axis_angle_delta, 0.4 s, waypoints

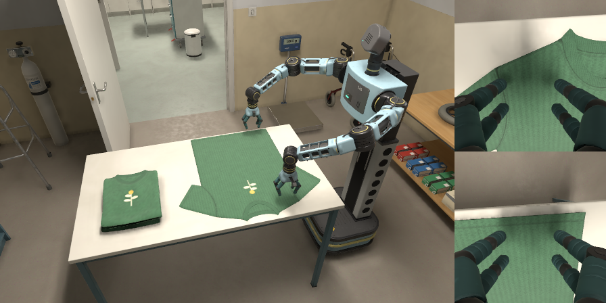R 568 -320 72, -1 0 -100, -100 7 1, 60, tips 19 -38 131, 19 38 131, -19 38 131, -19 -38 131. L 574 265 70, -1 0 -100, 100 -7 -1, 59, tips 19 38 131, 19 -38 131, -19 -38 131, -19 38 131. Base. Camera 1096 1280 1215, -17 -76 -63, -97 24 -2

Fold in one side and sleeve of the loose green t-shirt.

right position: 0.3 0.3 -3.0; rotation: -0.01 -0.14 0.99 3.3; gripper: 6.0; thumb: 0.0 -0.1 0.0; index: 0.0 0.0 0.0; middle: 0.0 0.0 0.0; ring: 0.0 0.0 0.0
left position: 0.5 1.1 -3.0; rotation: 0.12 -0.13 0.98 3.5; gripper: 6.0; thumb: 0.0 0.0 0.0; index: 0.0 0.0 0.0; middle: 0.0 0.0 0.0; ring: 0.0 0.0 0.0
base: 0.0 0.0 0.0
